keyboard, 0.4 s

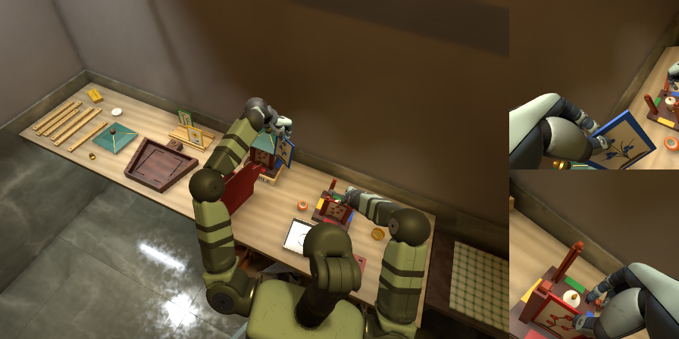R 384 1031 649, -21 97 9, 54 4 84, 11, tips 12 23 104, 13 56 105, 5 37 62, -8 34 55. L 131 774 732, 17 98 -14, -72 2 -69, 0, tips 12 -33 104, 14 -46 105, 6 -36 59, -8 -34 53. Base. Camera 1204, 3 79 61, 100 -3 0

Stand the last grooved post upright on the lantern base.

R> d63 r20 w7 i1 q6 l1 z8 thumb 0 -5 -1 index 0 4 0
